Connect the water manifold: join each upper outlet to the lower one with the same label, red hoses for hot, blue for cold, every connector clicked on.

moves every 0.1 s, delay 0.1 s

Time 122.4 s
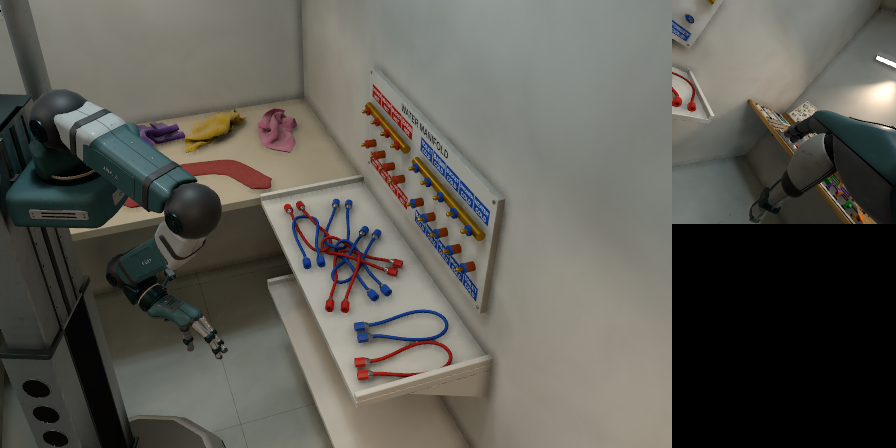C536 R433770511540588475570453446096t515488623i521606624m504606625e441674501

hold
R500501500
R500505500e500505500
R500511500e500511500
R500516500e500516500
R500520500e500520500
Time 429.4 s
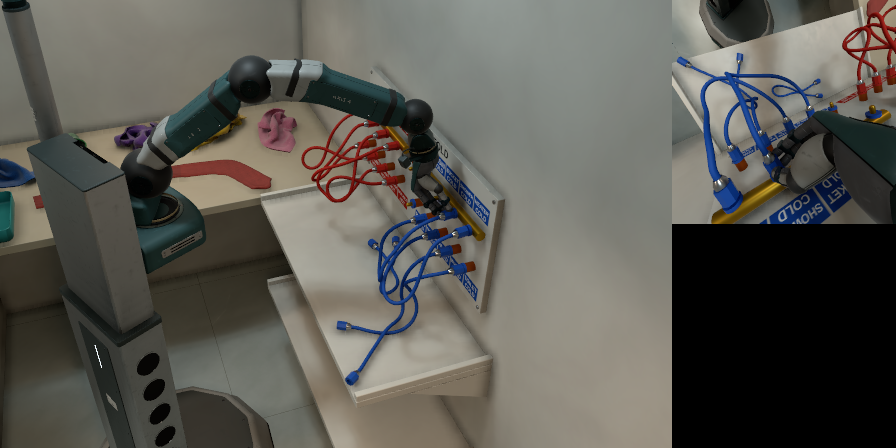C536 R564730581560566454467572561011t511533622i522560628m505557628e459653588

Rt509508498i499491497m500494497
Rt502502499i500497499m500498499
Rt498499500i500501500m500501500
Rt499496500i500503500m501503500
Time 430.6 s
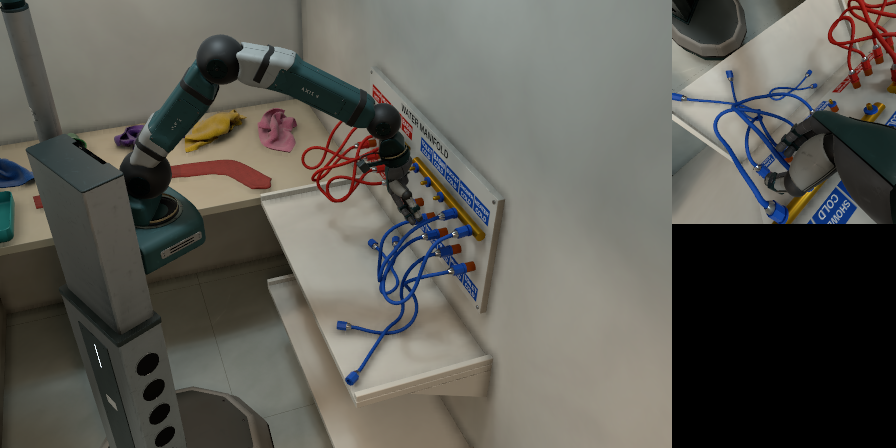C536 R545729570546567442497567574034t515523624i521570626m504571625e444640585

R470532470511536494500t500501500
R470538472512536494500
R470542475512535494500
R470545477512535494500
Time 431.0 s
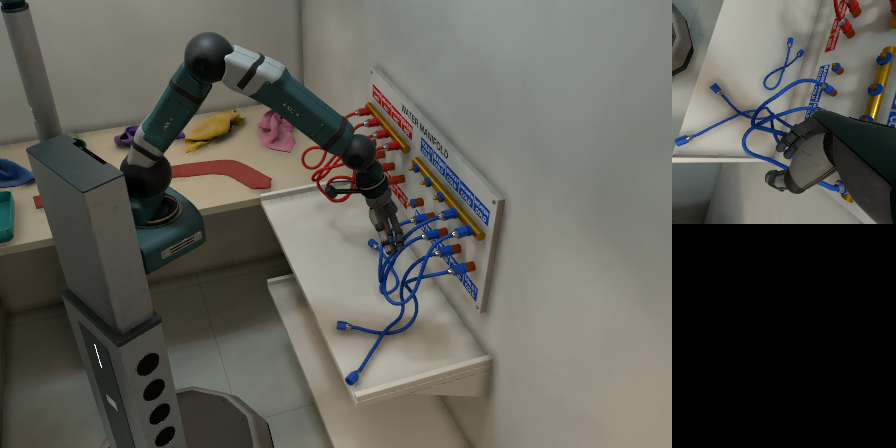C536 R531742557520574436542552574030t515525625i521570626m504570625e440638580

R470546478513535493500
R471545478513535493500
R471544478513535493500
R474544477513534492500
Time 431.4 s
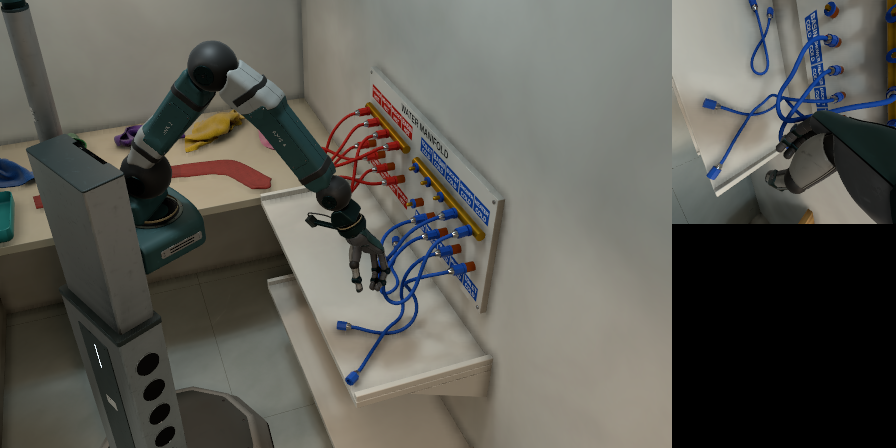C536 R518762548496585447579535550030t515525625i521570626m504570625e443640575

R477544476512534491500
R485545473512534490500
R493544470512534488500
R502543468511532487500
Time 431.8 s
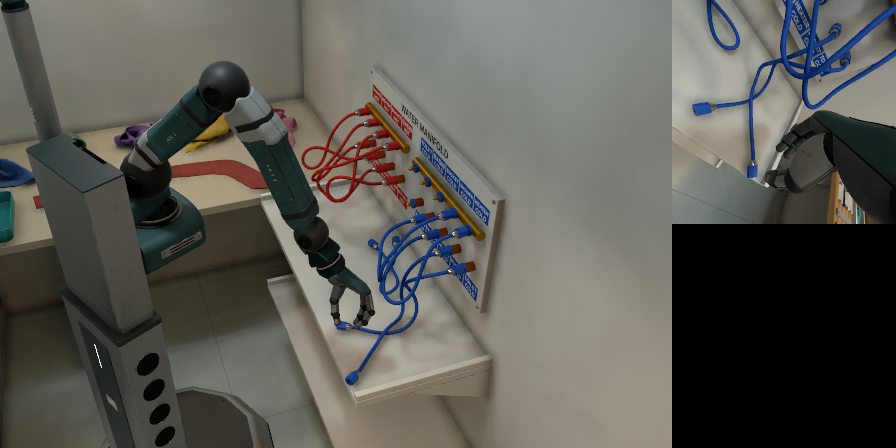C536 R509781539486594469598518509030t515525625i521570626m504570625e449648565

R507540469510528487500
R508532475507521489500
R506522482505514492500
R503511491502507496500
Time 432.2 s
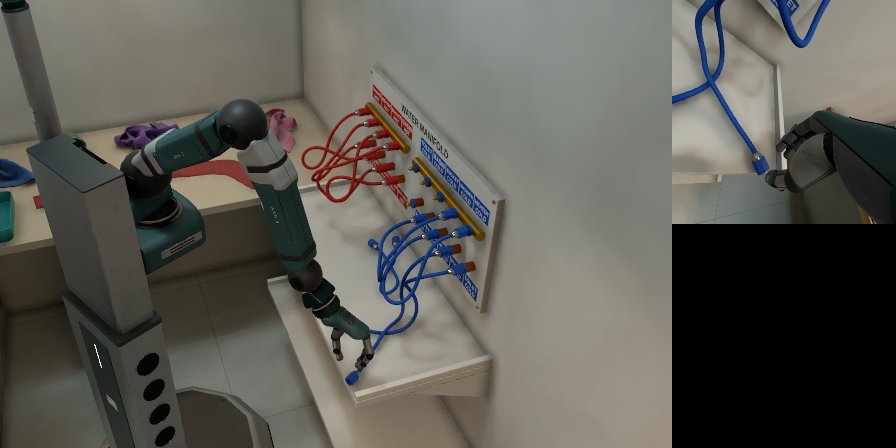C536 R511798528494599487595502470030t515525625i521570626m504570625e457662554

hold
hold
R500501501
R502512505498497500500
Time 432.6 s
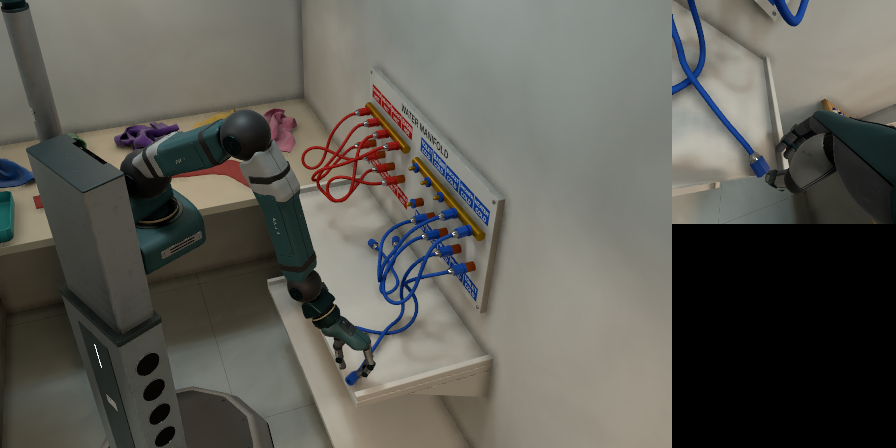C536 R512801526497599490593499464030t515525625i521570626m504570625e459665552

R503523509497495500500
R502524508498496500500
R502518504499498500500
R500509502
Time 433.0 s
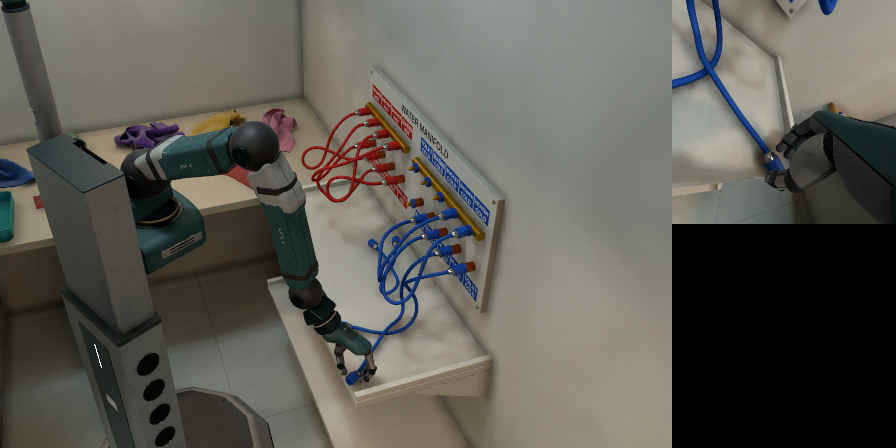C536 R512809528497599487595499469030t515525625i521570626m504570625e462671552

R500503501
hold
hold
Rt500508500i500494500m500493500
Rt500513500i500489500m500487500
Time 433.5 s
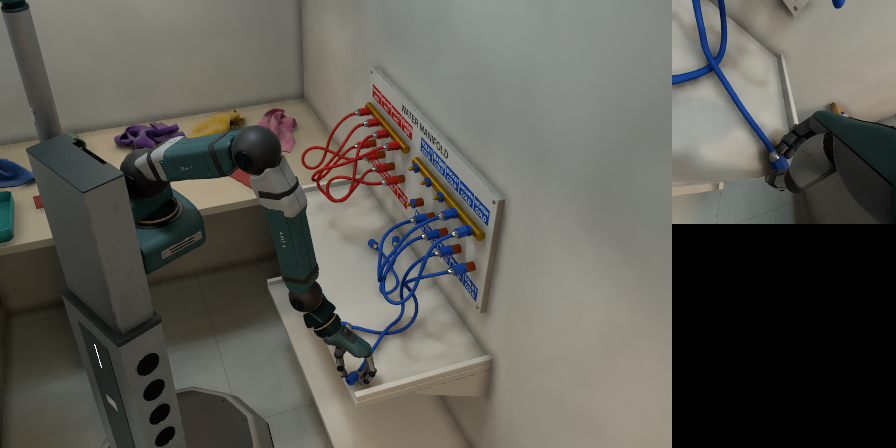C536 R512810528497599487595499470030t515525625i521570626m504570625e463674552

Ri500489500m500487500
Rt500512499i500489499
Rt501519496i499488498m500488497
Rt502526493i499486497m501484495
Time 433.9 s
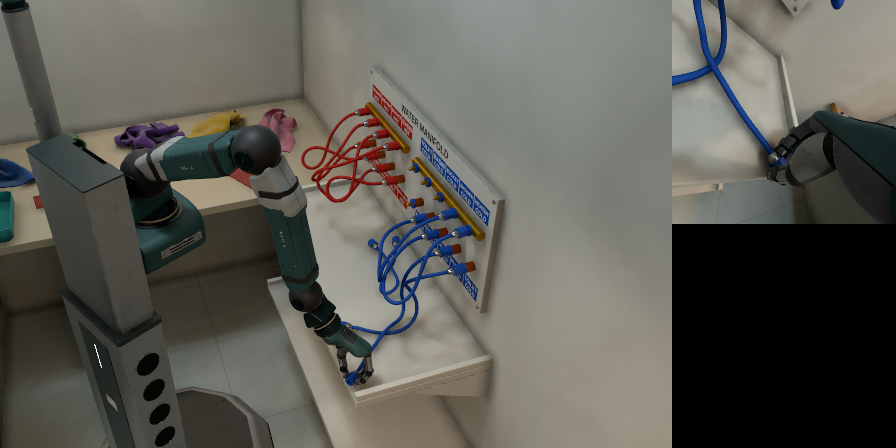C536 R513810528497599487595498470017t514530626i522562627m504561627e463673552

Rt502531490i499486497
Rt502532489
Rt501533488
hold
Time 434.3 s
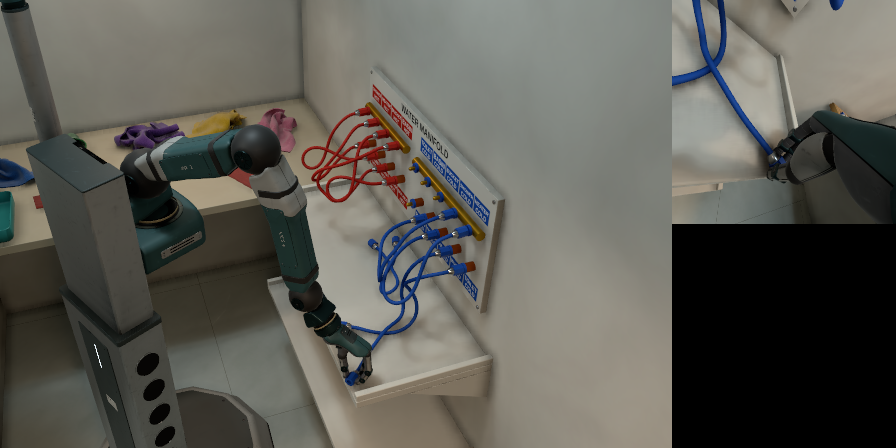C536 R513810528498599487595498470016t515530627i522562628m504560628e463673552

hold
R503493502500496504500
R507484503499492509500
R512478505499487514500
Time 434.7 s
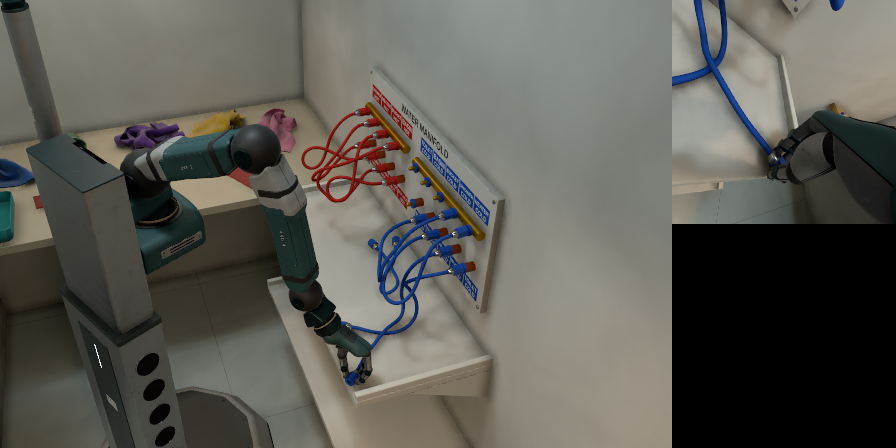C536 R513809529496599486596500471016t514531626i522562628m504561629e463672552

R515479507499483517500
R517485507499480519500
R517492508500478520500
R517496508501478520500
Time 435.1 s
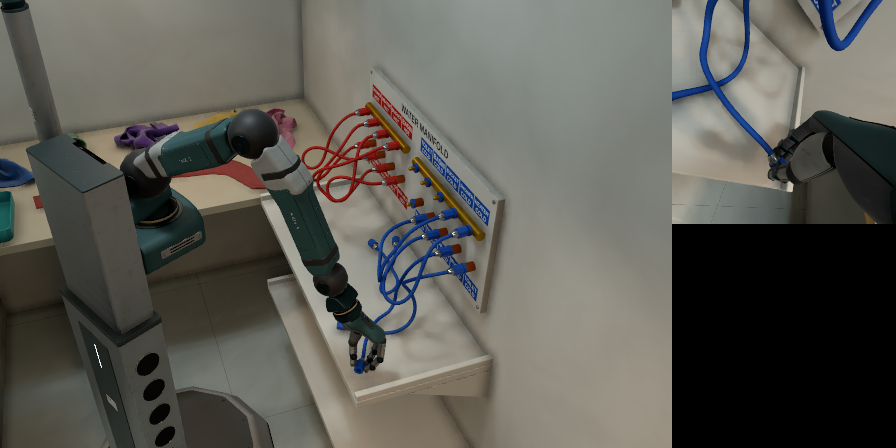C536 R518801531477595481597522494016t513531626i522562628m504561629e462667557

R517497508502478519500
R516498508503477518500
R516501509503477518500
R514508508504479516500
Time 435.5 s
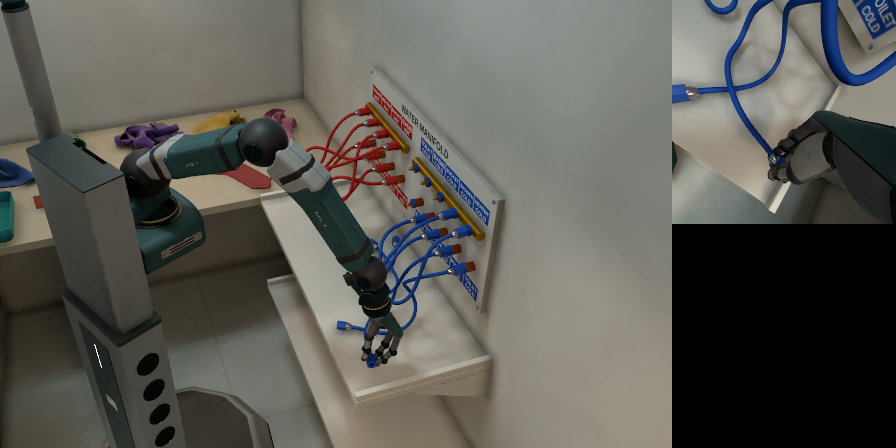C536 R524799533459587472584548525016t513531626i522562628m504561629e467674559

R511515507504482514500
R508517504503487510500
R505516502502492506500
R502510501501496503500
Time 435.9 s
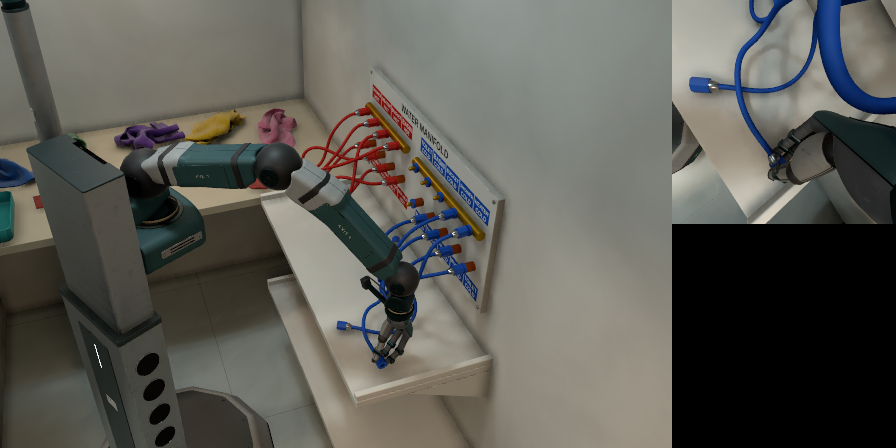C536 R529804536450579465563561548016t513531626i522562628m504561629e473690560

hold
hold
hold
hold
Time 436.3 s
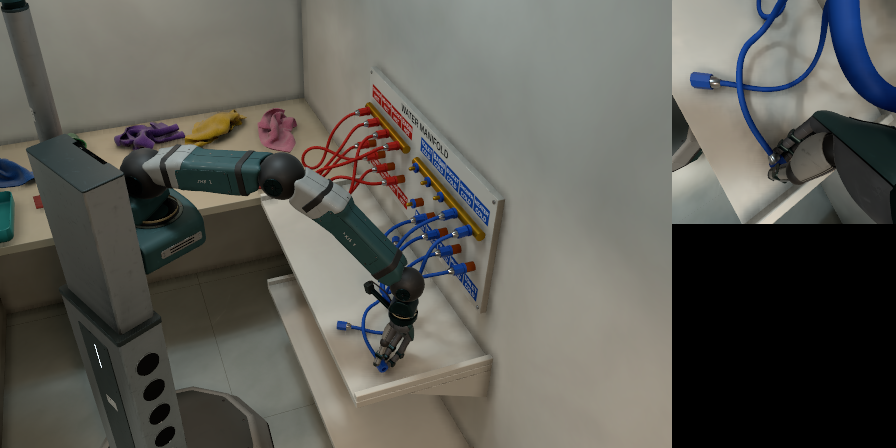C536 R529807536449578464560562551016t513531626i522562628m504561629e474694560

Rt501504499i499493498m500492497
Rt499500500i500499500m500499500
Rt500498500i500502500m500502500
Rt500498499i500505500m500505500
Rt501495498i499512499m500509498
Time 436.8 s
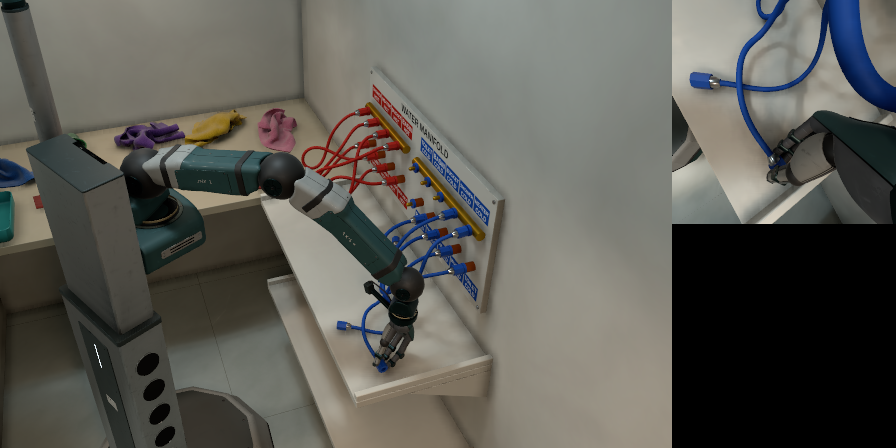C536 R529806536449578464560562551019t513528627i522562628m504562629e474694560

Rt502486498i499518497m500516497
Rt502490498i499512497m500511497
Rt501495499i500504498m500505498
Rt500501500i500498500
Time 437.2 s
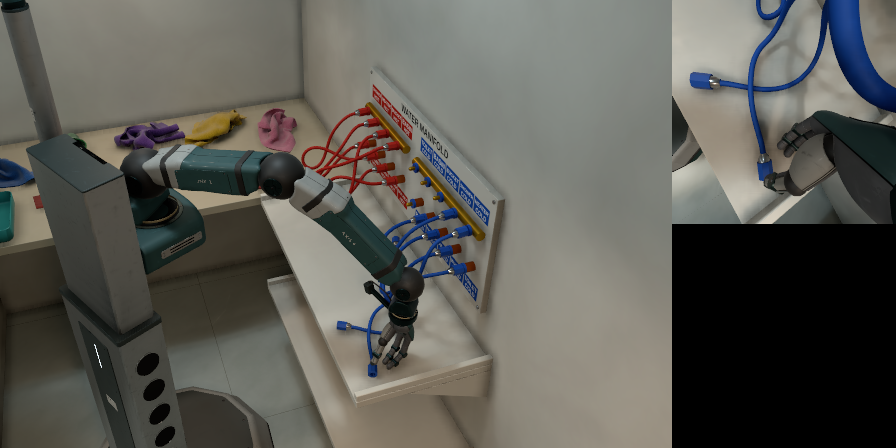C536 R529806536449578464560562551044t515518625i521577626m504575626e474694560

Ri500497500
Rm500499500
Rt500501500
R500492501498502496500i500499500
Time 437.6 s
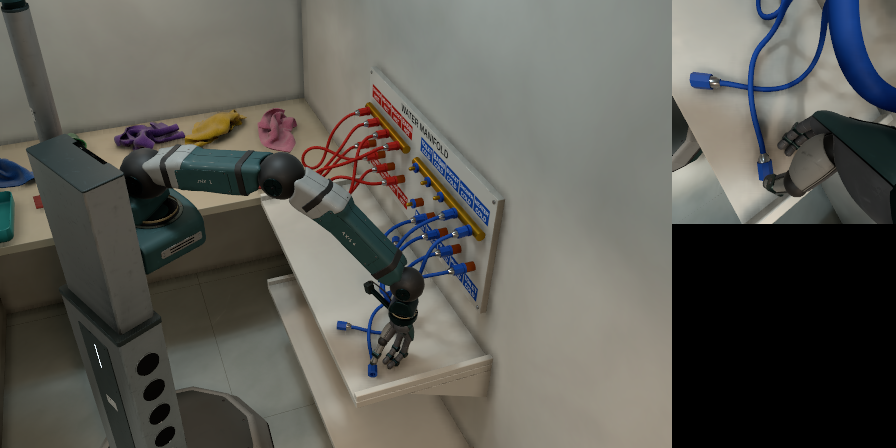C536 R529806536449578464560562551042t515519625i521575625m504575626e474694560

R498478501496505488500
R496475501493508480500
R494486501492511473500
R493498501492513469500
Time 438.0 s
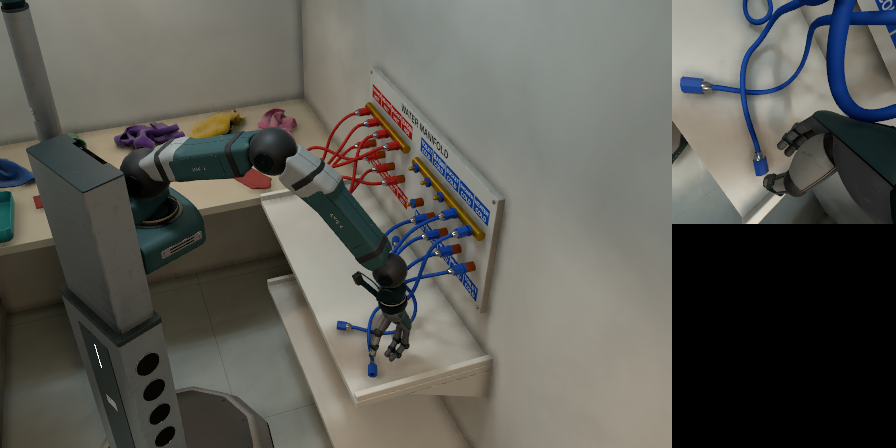C536 R529800536464585462576551541041t515519625i521574625m504575626e470680562

R493501501493513468500
R493501502495512467500
R493502502495511466500
R494502501497508473500
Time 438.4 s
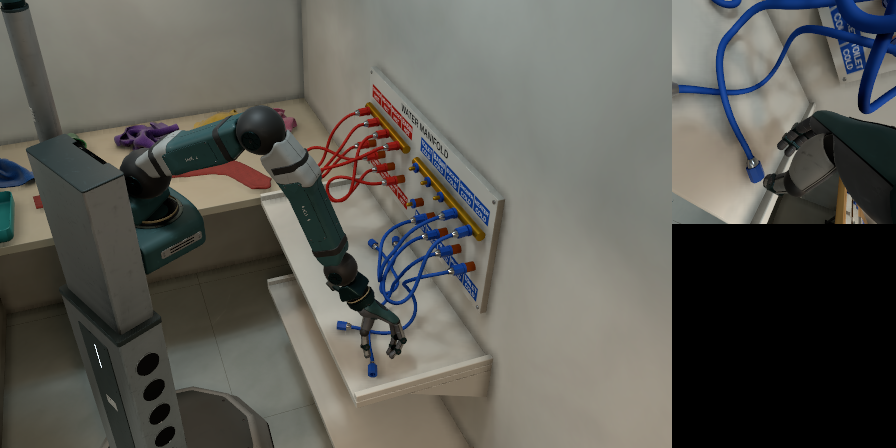C536 R527800537498591458597512522040t515519625i521574625m504575626e465668562

R497501500498504486500
hold
hold
hold
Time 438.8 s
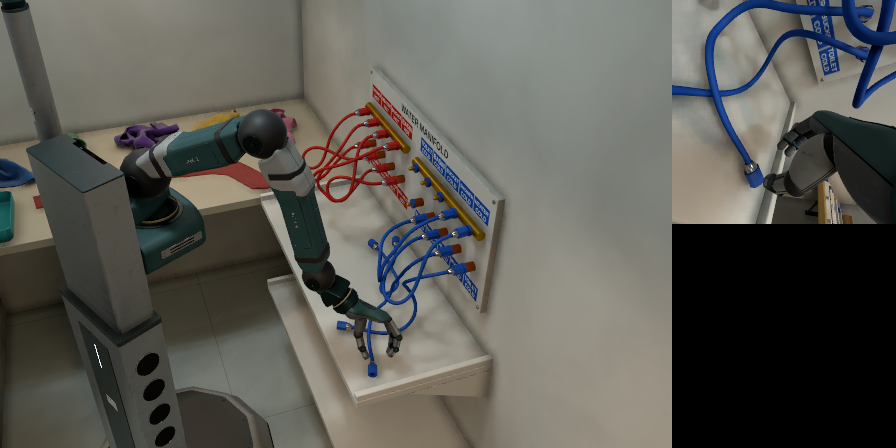C536 R527800537513589456598494516040t515519625i521574625m504574626e466670562

R497506497505505501500t500506500i500495500m500494500
R493512494509509502500
R493517494509509502500
R495519497506506502500t501509498i500495499m500497499
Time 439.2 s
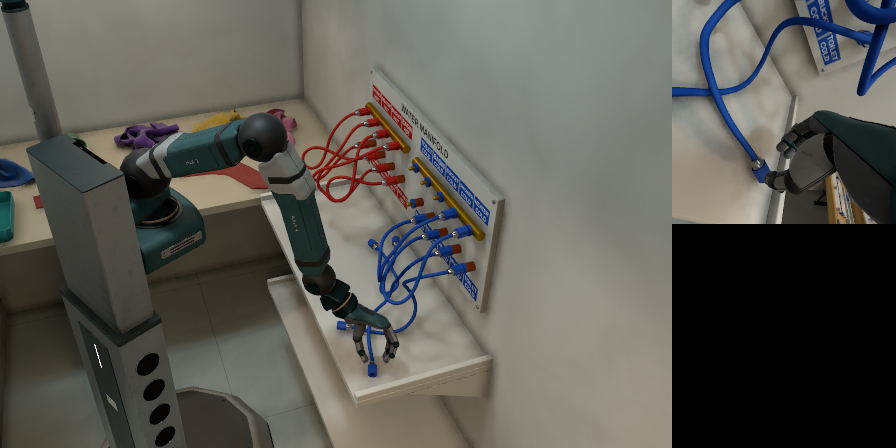C536 R525804536508592462600495508031t515524625i521570625m504569626e466671560

R497517498503503501500t500501500i500499500m500500499
R499514499t500499500
R500508500m500501501
hold
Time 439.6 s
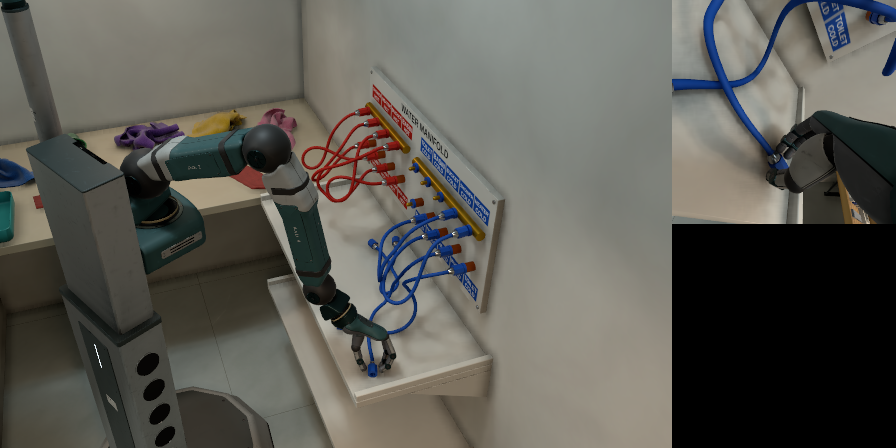C536 R524811535505594466600496503028t515526624i521568625m504569625e468677558

hold
hold
Rt500512500i500498500m500488499
Ri500489500
Rt500510500
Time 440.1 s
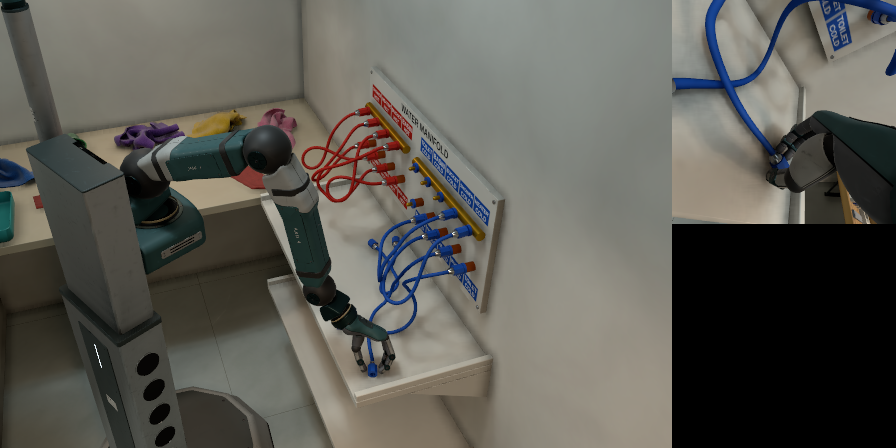C536 R524811535505594465600496503019t515530625i521566625m504563626e468677559

Rt500511498m500489498
Rt500517496m501485496
Rt500523494m501484495
Rt501529491m501484494
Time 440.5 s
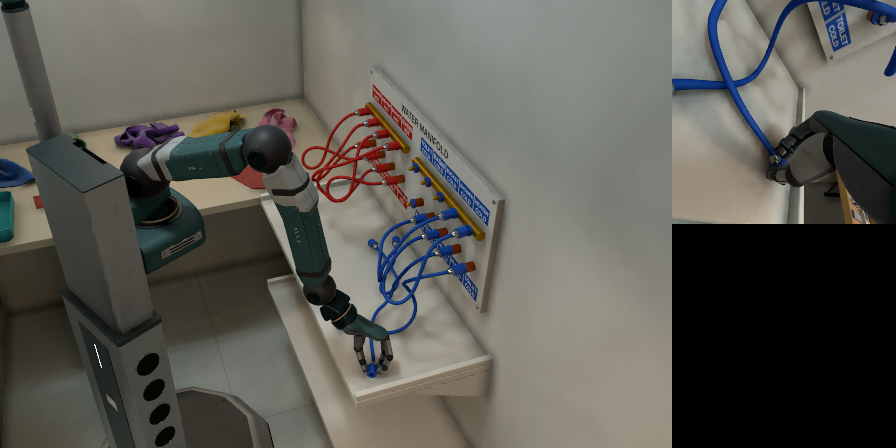C536 R524810535505594465600496503017t515530626i521562626m504560627e468677559

Rt500532489
Rt500532488
hold
hold
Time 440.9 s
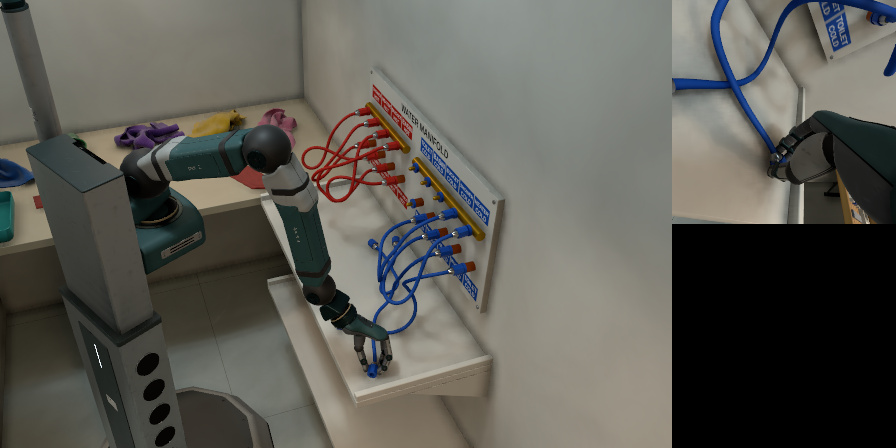C536 R524810535505594465600496503015t516533626i522564627m503562629e468677559

R499490501
R497477505499498502500
R492466515496491504500
R485462527492484507500
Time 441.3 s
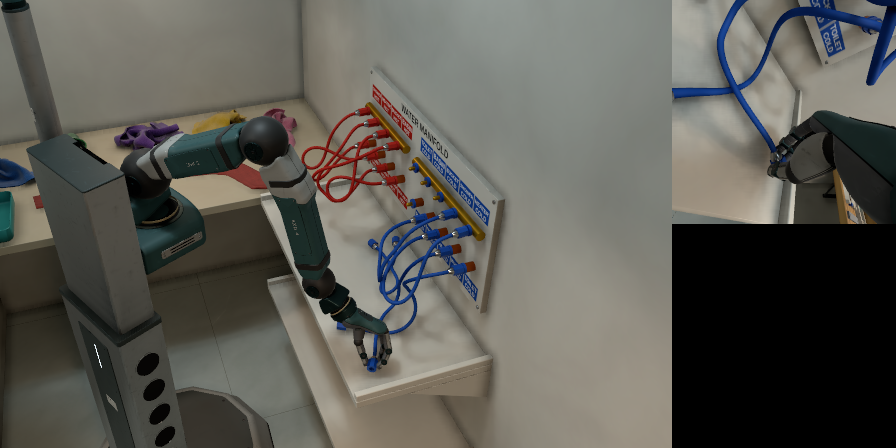C536 R523804537504593464600498506015t516534626i522565627m502562629e466672560

R481468536490479509500
R479478540489476510500
R479484540489474510500
R482484539489474510500
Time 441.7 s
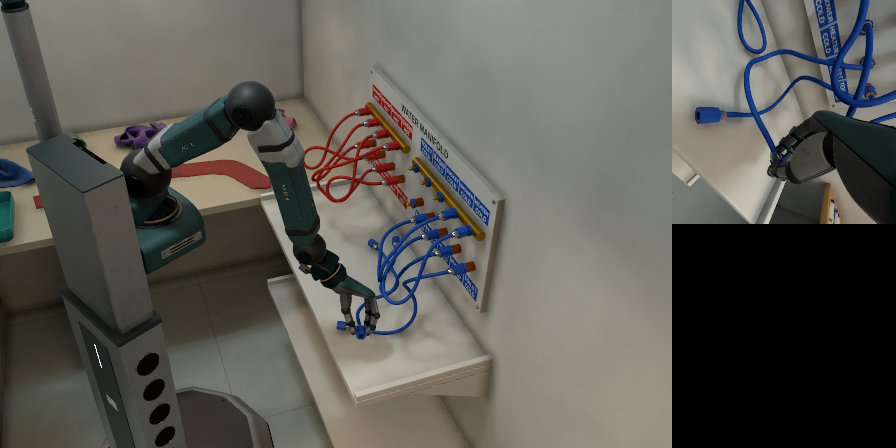C536 R515792551506588452592513536015t516534626i522565627m502562629e460658569

R487482537489474509500
R493480535489473508500
R501477532488473507500
R508474530488473506500
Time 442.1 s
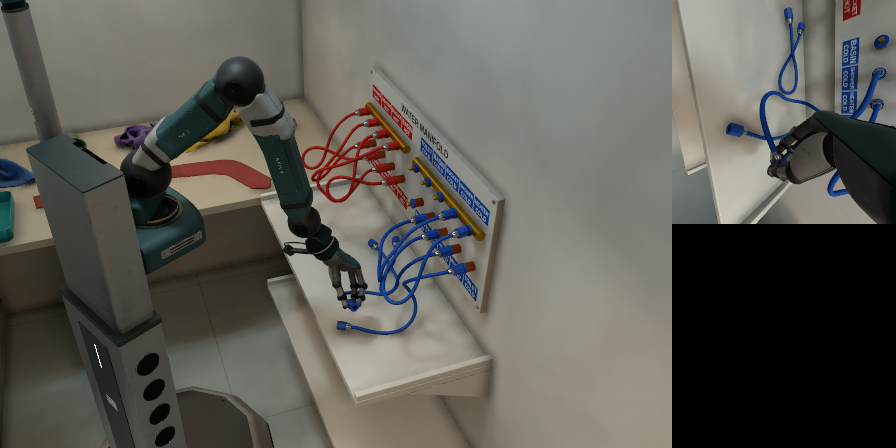C536 R511784565517580442570532564015t516534626i522565627m502562629e454649578

R513471528488473505500
R517468526488474505500
R520465524489474506500
R521463522489474507500
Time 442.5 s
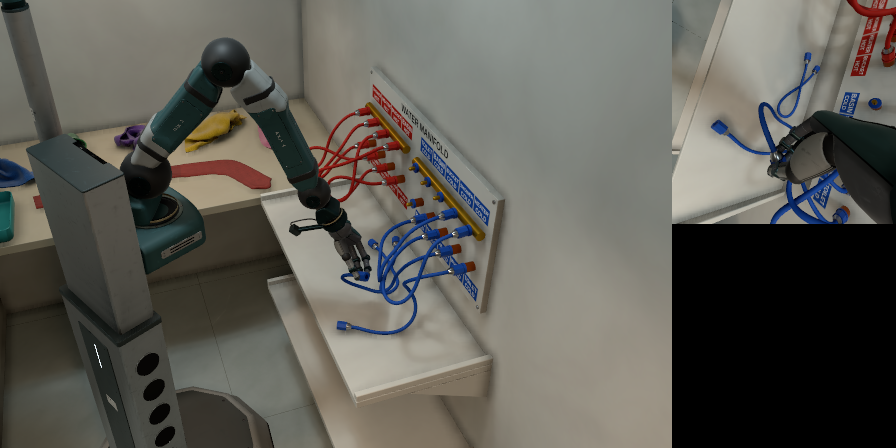C536 R517771576535571439539549578015t516534626i522565627m502562629e447642586

R523460519489474509500
R525458516490475511500
R527455514491476513500
R528453511492476515500
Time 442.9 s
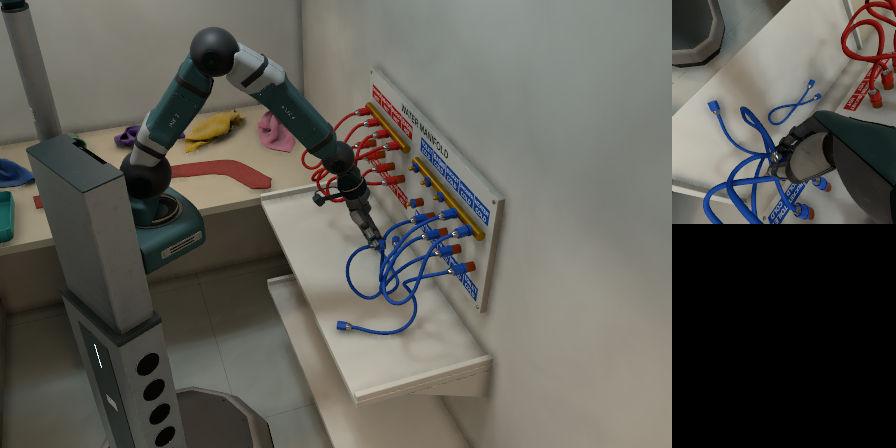C536 R527753584548568444501564577015t516534626i522565627m502562629e441638589

R530452511493476516500
R533454511494477516500
R535467511496483512500
R534480510498489507500
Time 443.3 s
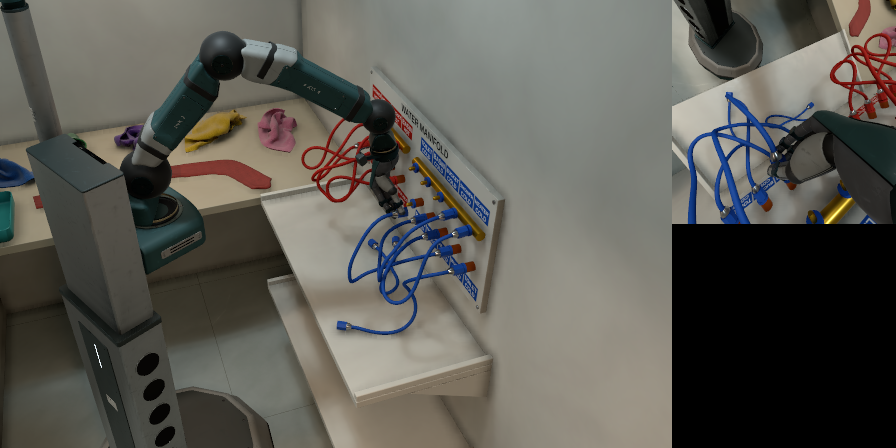C536 R541734589550573453462567564015t516534626i522565627m502562629e445641591

R527492508499494503500
R519498506
R510500503
R504500501
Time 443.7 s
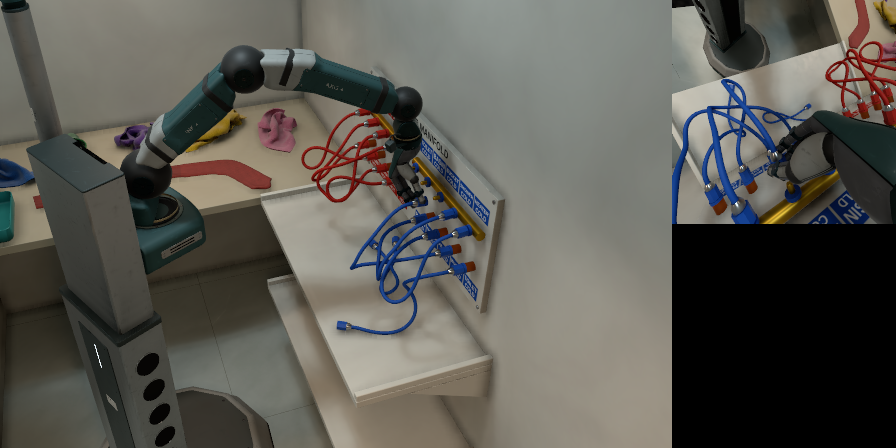C536 R551731593550575456454566560015t516534626i522565627m502562629e455649593

hold
hold
R504499502500498500500
R509499503499495501500
R511499504
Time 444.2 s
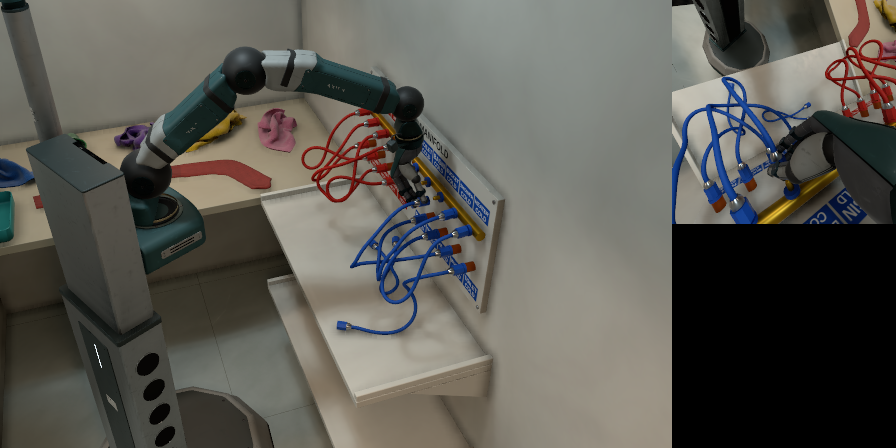C536 R552730593550575457454566560015t516534626i522565627m502562629e456650593

R509500503
R507499503
R506500502
hold
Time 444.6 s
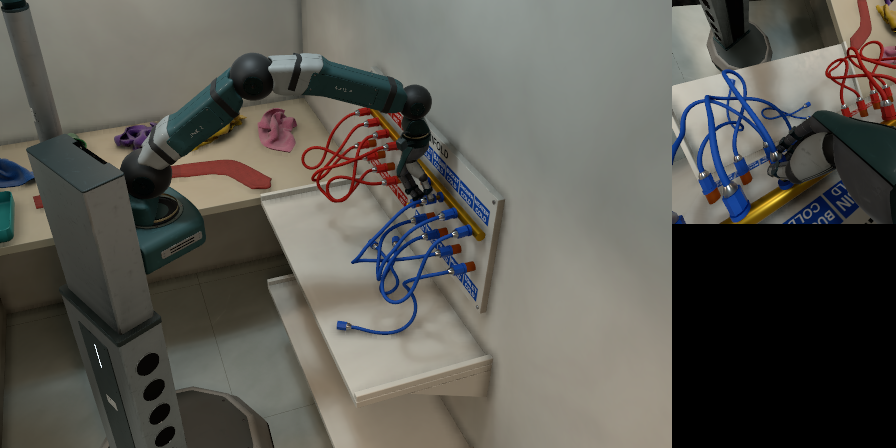C536 R556730595551575458451565558015t516534626i522565627m502562629e459654594

hold
hold
hold
R502499499499496504500
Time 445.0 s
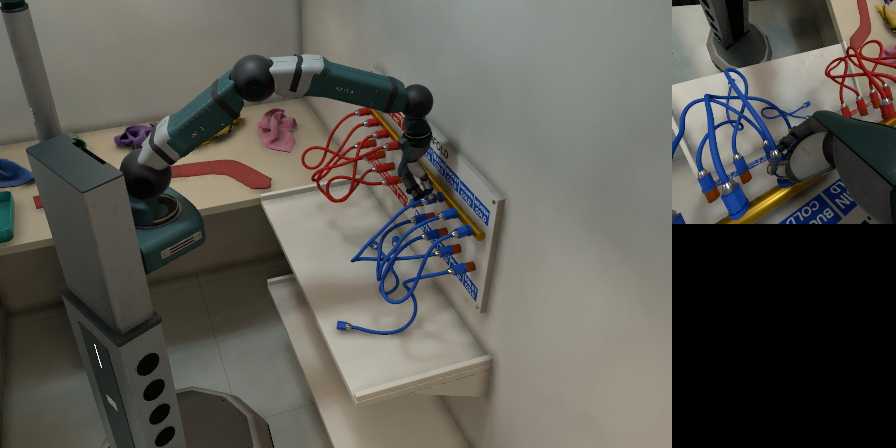C536 R556730595551575458451565558015t518535626i522567627m502563629e460655594

R503499498499493508500
R507500500499494507500
R511500502
R513500504500498501500
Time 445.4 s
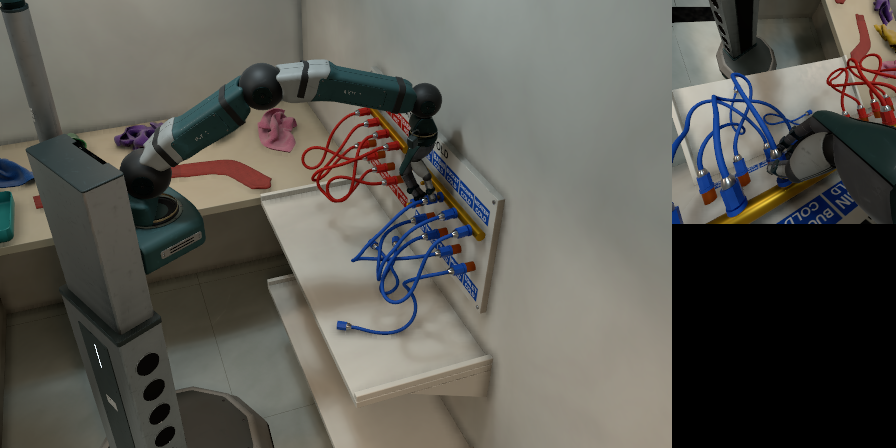C536 R557730595547579460442562553014t519536625i522568628m502563629e464659594

R512501503
R513500503500499500500
R514501503500499500500t488496499
R513501503t480492498
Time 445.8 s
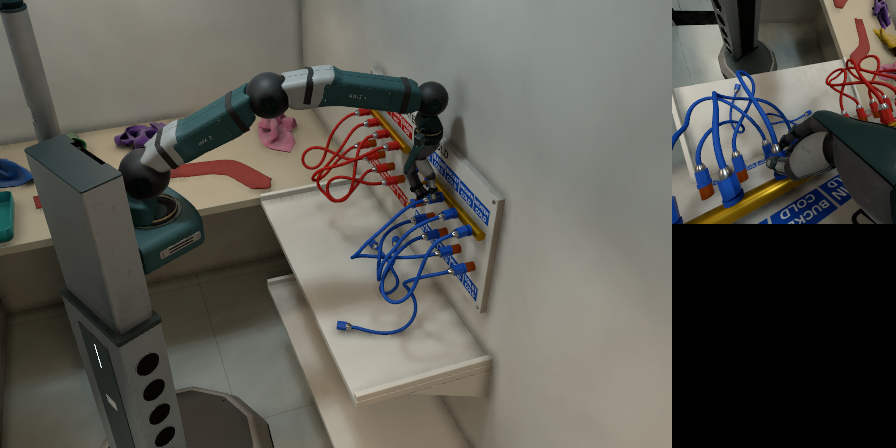C536 R560730596546580461439560552013t524541624i522573628m503564629e468667595

Rt471489497
Rt469494494
Rt475502493
Rt486510495
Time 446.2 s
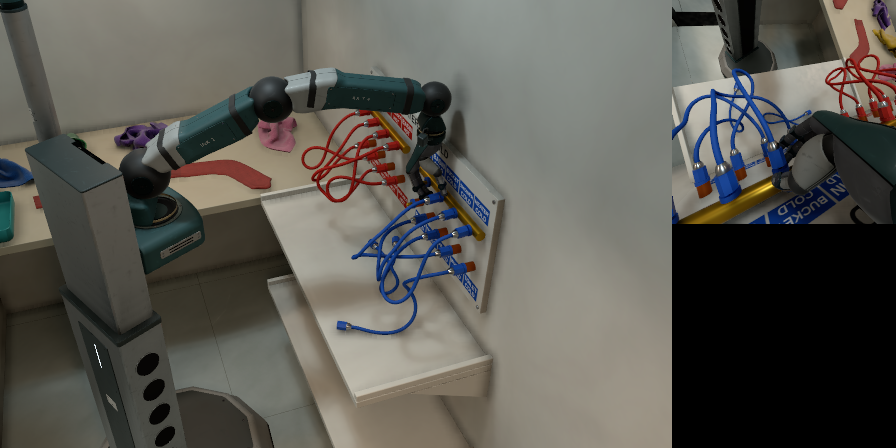C536 R561730596546580461439560551024t499527622i522570628m503561629e469668595

Rt506506501
Rt508503502
Rt506501501
R503499495t505501501
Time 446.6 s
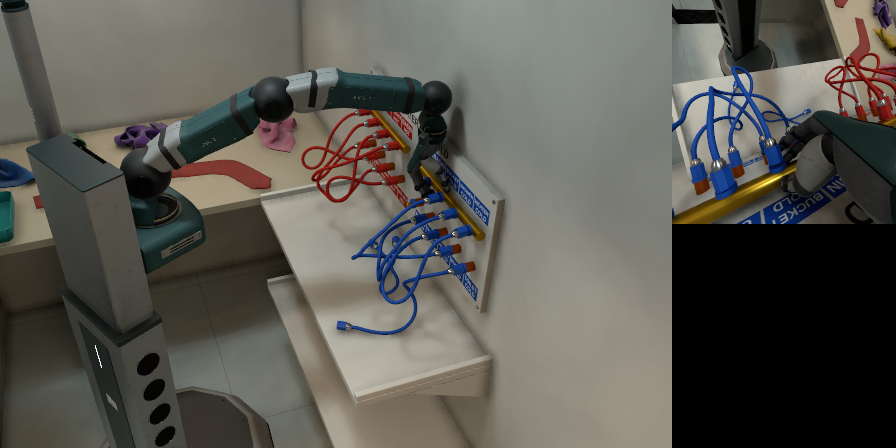C536 R562730598547579461439561551020t494529621i522568628m503560628e469668596

hold
R501500499500500500500i499490498
Rt504502500
Rt503503500
Rt503504499i500492498m501486494
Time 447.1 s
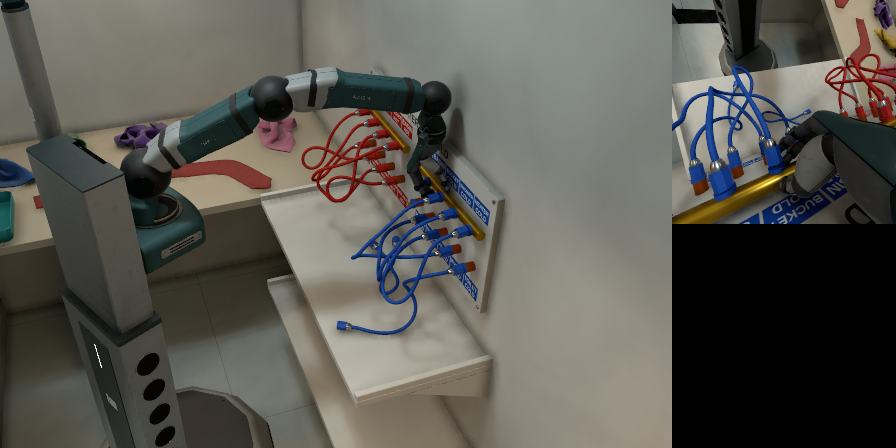C536 R561730598547579462439561551020t495527621i522566627m503559628e469667596

Rt502504499i500493498m501487494
R502499497t501504499
Rm502487494
R502498496500502499500t501504499
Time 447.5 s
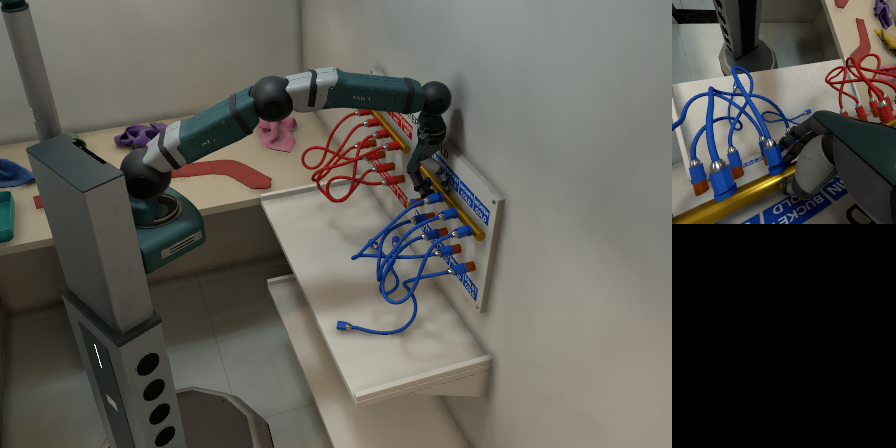C536 R561731598547580462439561551020t494527620i522566627m502558628e469668596

R501498493500504497500t500503499
R501497492
R501497493500502498500t499503499
R502497493
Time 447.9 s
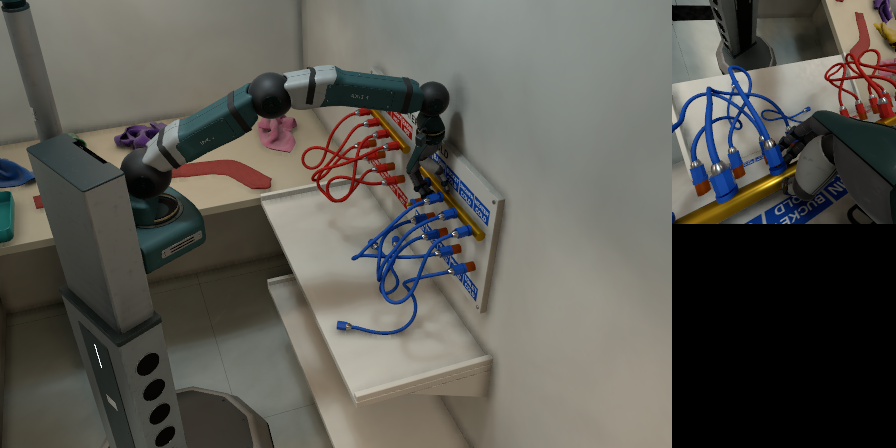C536 R561731597548579460442562553020t493528619i522566627m503559628e467666596

R502497493t499502499i499494499
Rt501501501m502488495
Rt501500500i500497499m501494498
Rt500499500i501500500m500500499
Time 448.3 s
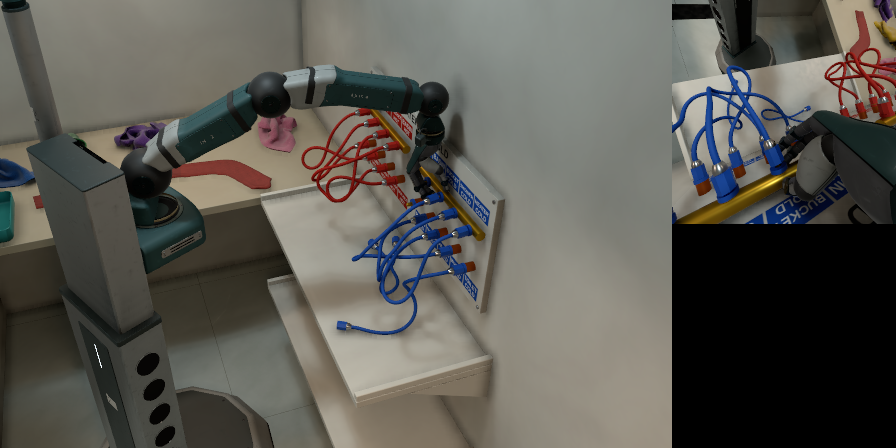C536 R561730597548578460442562553020t492529619i522567627m503560628e467665595

Rt500497500i500502500m500502500
Rt499494500i500503499m500502499
Rt508486503i499511498m501515497
R500499498t515489504i499509497m501514495
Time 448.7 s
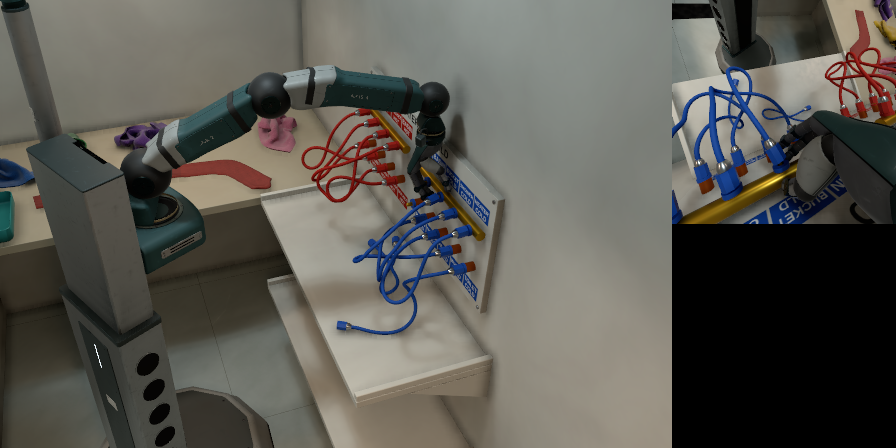C536 R562730596548578460443562553028t492526619i522572628m502567629e467665595

R500500499500500500500t517495504m502514495
R500500501t514501502i499499499m501502498
Rt509502501i500496500m501497500
Rt505501501m500495501
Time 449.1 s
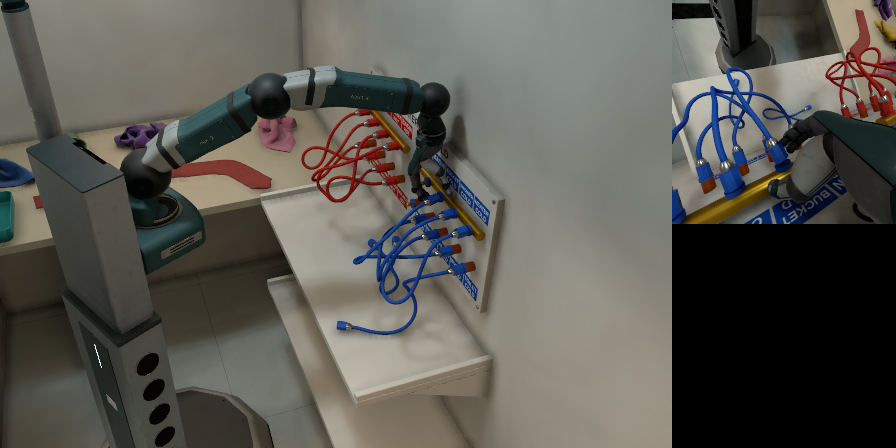C536 R562730595548578460443562553049t509517623i521580625m504581624e467665595

hold
Rt501500501
hold
Rt501500500
R499500499t501503500i500497500m500497500
R495502497500499496500t501505500i500496500m500495500
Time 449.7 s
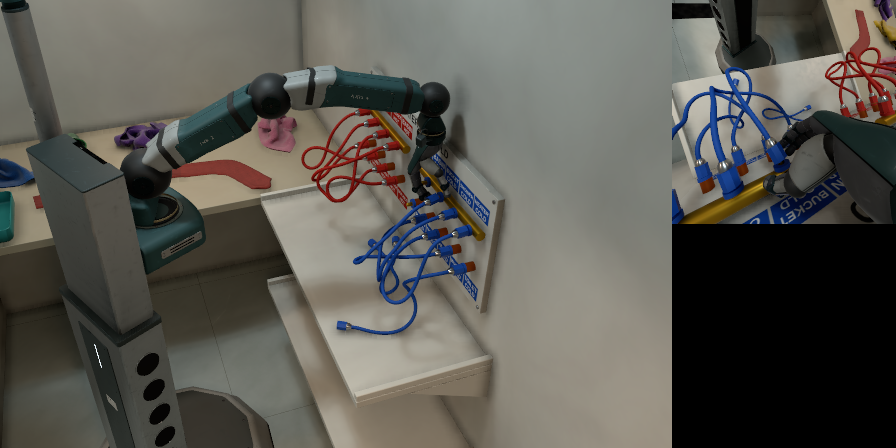C536 R562730596548578460443562553044t514518625i521576625m504576625e467665595

R488504495501497491500i500496500
R482504494501495488500t500502500i499500500m501500500
R481505494500494486500t501512497i499493499m500497499
R486506495499492481500t500502499i500499500m500499500
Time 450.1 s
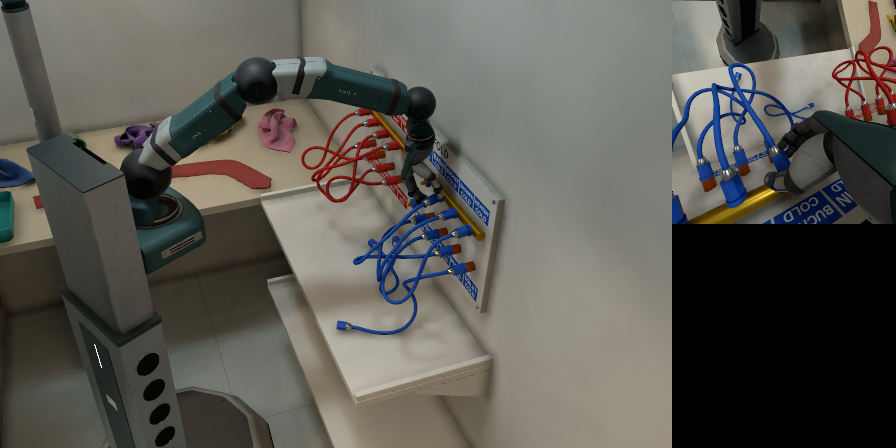C536 R558731594558573463448568552035t515522625i521572625m504572625e459654594

R490505497498489477500t501510498i500494499m500496499
R492504498496487476500t499494501i500502501m500500501
R494504498494485476500
R496504498492484477500
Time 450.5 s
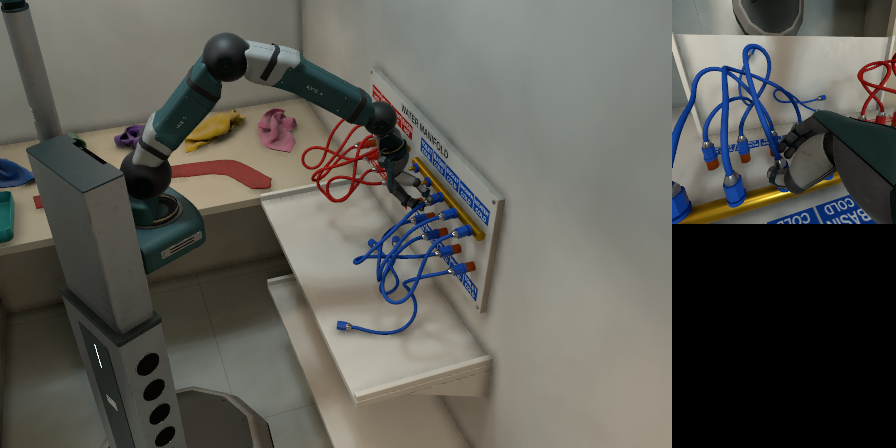C536 R554732593582550472464583543025t516529623i521568624m504570624e445641592

R497504498489484478500t500497501
R498504497487484479500
R499504497485485481500
R500502498489490487500
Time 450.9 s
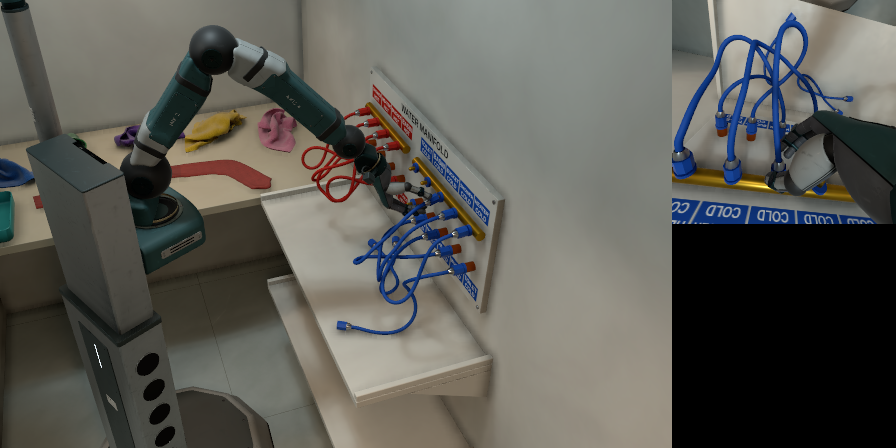C536 R554733592598518488485596523034t515522624i521571625m504571625e441638591

hold
hold
hold
R500500500
